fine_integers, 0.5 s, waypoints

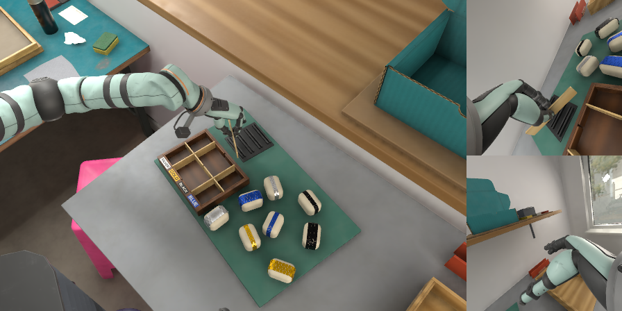R 451 -254 400, 69 56 -45, 67 -73 12, 81, tips 13 -10 103, 18 89 104, 3 90 105. L 618 218 87, 9 -2 -100, -96 26 -9, 0, tips 13 -32 104, 18 -43 105, 3 -43 105. Base. Camera 406 -331 863, 20 52 -83, 90 -43 -6
45142,-25368,39987,-22578,-9758,-14582,8060,1260,-1034,10330,1784,8898,10428,338,8962,10528,61847,21794,8656,-18718,24436,-1032,0,1316,-3248,10386,1838,-4258,10513,293,-4306,10507,0,0,0

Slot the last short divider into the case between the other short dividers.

45143,-25351,39988,-22582,-9766,-14593,8060,1258,-1031,10331,1784,8896,10429,337,8961,10529,56857,20711,8481,-11252,28937,-1229,0,1393,-4608,9870,1649,-3430,10183,352,-3798,10259,8,-11,0
